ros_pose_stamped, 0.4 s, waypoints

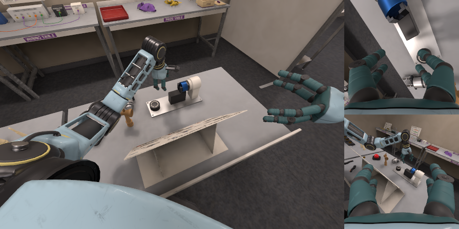R 456 -149 1180, 17 96 -20, 97 -13 21, 112, tips 19 -66 131, 19 66 131, -19 66 131, -19 -66 131. L 609 265 986, 32 5 -95, -92 -20 -32, 65, tips 19 41 131, 19 -41 131, -19 -40 131, -19 40 131. Base. Camera 123 26 1439, 55 21 -81, 36 -93 0
right_pose: {position: {x: 0.4555, y: -0.1494, z: 1.1800}, orientation: {x: -0.537, y: -0.558, z: -0.526, w: 0.351}}
right_gripper: {position: 0.1117}
right_thumb: {thumb_x: 0.0186, thumb_y: -0.0659, thumb_z: 0.1312}
right_index: {index_x: 0.0186, index_y: 0.0657, index_z: 0.1312}
right_middle: {middle_x: -0.0186, middle_y: 0.0657, middle_z: 0.1312}
right_ring: {ring_x: -0.0186, ring_y: -0.0657, ring_z: 0.1312}
left_pose: {position: {x: 0.6085, y: 0.2651, z: 0.9864}, orientation: {x: -0.767, y: 0.620, z: -0.111, w: 0.122}}
left_gripper: {position: 0.0652}
left_thumb: {thumb_x: 0.0186, thumb_y: 0.0408, thumb_z: 0.1305}
left_index: {index_x: 0.0186, index_y: -0.0406, index_z: 0.1307}
left_middle: {middle_x: -0.0186, middle_y: -0.0402, middle_z: 0.1308}
left_ring: {ring_x: -0.0186, ring_y: 0.0402, ring_z: 0.1306}
base: {forward: 0.0000, left: 0.0000, turn_left: 0.000}

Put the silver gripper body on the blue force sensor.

right_pose: {position: {x: 0.4554, y: -0.1489, z: 1.1801}, orientation: {x: -0.537, y: -0.558, z: -0.526, w: 0.351}}
left_pose: {position: {x: 0.5430, y: 0.3810, z: 0.9553}, orientation: {x: -0.550, y: 0.815, z: -0.145, w: 0.106}}
left_gripper: {position: 0.0656}
left_thumb: {thumb_x: 0.0186, thumb_y: 0.0409, thumb_z: 0.1305}
left_index: {index_x: 0.0186, index_y: -0.0409, index_z: 0.1307}
left_middle: {middle_x: -0.0186, middle_y: -0.0404, middle_z: 0.1309}
left_ring: {ring_x: -0.0186, ring_y: 0.0411, ring_z: 0.1306}
base: {forward: -0.0003, left: 0.0000, turn_left: -0.001}
